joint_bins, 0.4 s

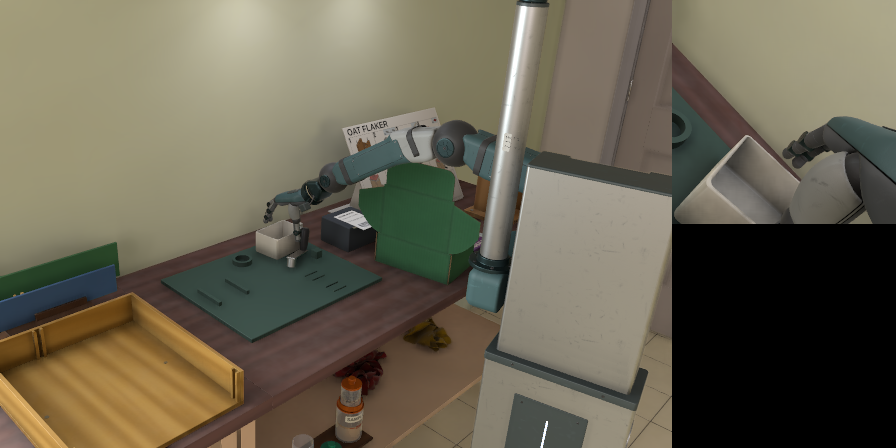R joints -84 73 50 9 -1, 136 805 875, 3 20 -98, 10 97 21, 96, tips 15 -9 124, 21 103 125, 4 102 125. Torso joints 666. Base. Camera -1209 -151 1613, 79 46 -40, 52 -85 5

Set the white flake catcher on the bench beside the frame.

128 139 116 129 128 255 128 128 128 128 128 128 128 128 128 128 128 128 128
